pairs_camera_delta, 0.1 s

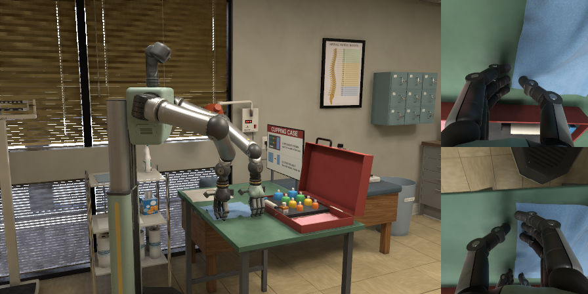R 10 339 1791, 0 99 16, -40 -14 91, 18, tips 0 -16 145, 23 9 145, 0 20 148, -23 15 146. L 174 330 1850, 0 99 17, -37 -16 91, 13, tips 0 16 145, 23 -15 147, 0 -15 147, -23 -14 147. Base. Camera 631, 0 -99 -15

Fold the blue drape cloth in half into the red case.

R: position x=+6 y=+5 z=-13 rotation rx=-0.5 ry=+0.1 rz=-0.1 grip=-13 thumb thumb_x=+0 thumb_y=+0 thumb_z=+0 index index_x=+0 index_y=+4 index_z=+1 middle middle_x=+0 middle_y=-8 middle_z=-1 ring ring_x=+0 ring_y=-1 ring_z=+1 | L: position x=+5 y=+6 z=-13 rotation rx=-0.8 ry=+0.2 rz=-0.3 grip=-10 thumb thumb_x=+0 thumb_y=-10 thumb_z=-4 index index_x=+0 index_y=-1 index_z=+0 middle middle_x=+0 middle_y=+0 middle_z=+0 ring ring_x=+0 ring_y=-1 ring_z=-1 | base forward=+0 left=+0 turn_left=+0.0
